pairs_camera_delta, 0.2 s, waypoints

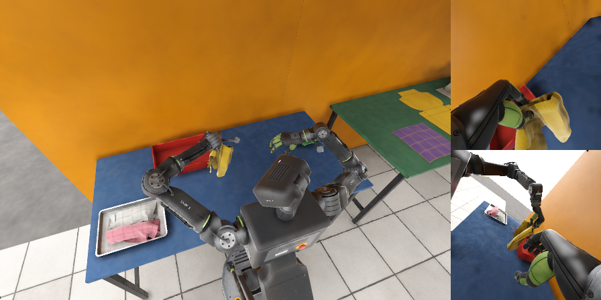R 268 11 1087, -42 60 68, -91 -27 -32, 52, tips 15 13 125, 21 81 125, 4 80 125, -13 81 122, -27 83 109. L -39 -15 1134, 2 57 82, 6 82 -57, 0, tips 16 -36 124, 22 -49 125, 6 -47 126, -12 -47 122, -28 -49 109. Base. Camera 1909, -2 -67 -74

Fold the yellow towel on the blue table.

R: position x=-1 y=+1 z=+3 rotation rx=-0.7 ry=+0.4 rz=+1.0 thumb thumb_x=+0 thumb_y=-1 thumb_z=+0 index index_x=+0 index_y=+1 index_z=+0 middle middle_x=+0 middle_y=+0 middle_z=+0 ring ring_x=+0 ring_y=+0 ring_z=+0 little little_x=+0 little_y=+0 little_z=+0 | L: position x=-3 y=+0 z=+1 rotation rx=+0.2 ry=-0.8 rz=+0.1 thumb thumb_x=+3 thumb_y=-35 thumb_z=-18 index index_x=-4 index_y=+21 index_z=-11 middle middle_x=-1 middle_y=+10 middle_z=-6 ring ring_x=+0 ring_y=+0 ring_z=+0 little little_x=+0 little_y=+0 little_z=+0 | base forward=+0 left=+0 turn_left=+0.0
